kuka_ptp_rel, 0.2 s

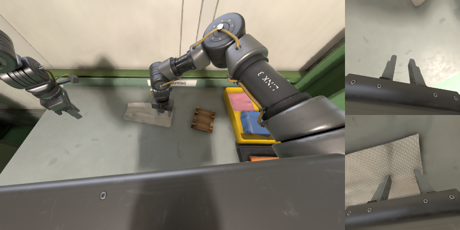R joints 98 -8 -126 86 -54 10 22, 492 11 24, 0 0 -100, -29 -96 0, 54. L joints 123 56 -126 123 -74 12 -85, 428 386 182, 0 0 -100, -84 -54 0, 29. Torso joints 722. Base. Head -5 58. Camera 119 -6 604, 53 -5 -85, -9 -100 0

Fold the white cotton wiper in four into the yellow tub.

R: PTP_REL {A1 -0.41, A2 -0.26, A3 -0.73, A4 -0.46, A5 0.73, A6 -0.05, A7 -2.65}
L: PTP_REL {A1 -0.03, A2 -0.06, A3 0.01, A4 0.00, A5 0.01, A6 -0.01, A7 0.06}
